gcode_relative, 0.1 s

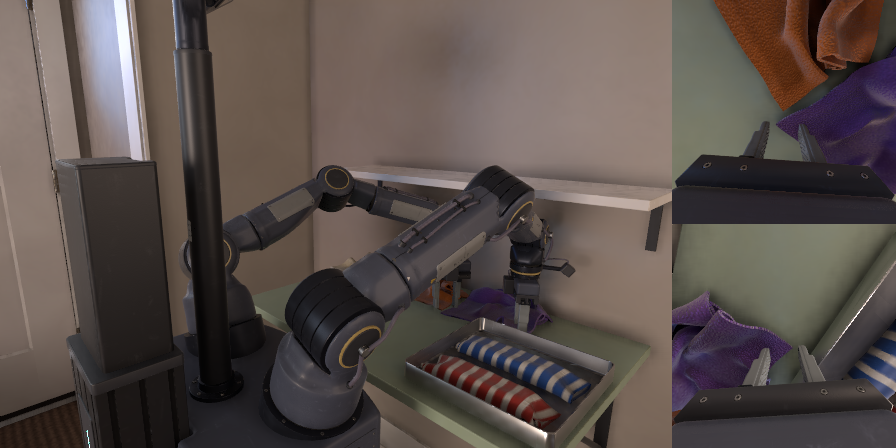R 647 -201 34, 1 0 -100, -83 -56 -1, 40. L 622 -8 34, 1 0 -100, 78 -62 0, 41. Base. Camera -296 -618 489, 64 74 -22, 75 -66 -1

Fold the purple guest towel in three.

T1 G91 G1 X0.4 Y-0.1 Z-3.4 A0.5 B-0.6 C0.0 S39.7
T2 G91 G1 X0.3 Y-0.4 Z-3.3 A-0.3 B-0.5 C0.0 S40.8
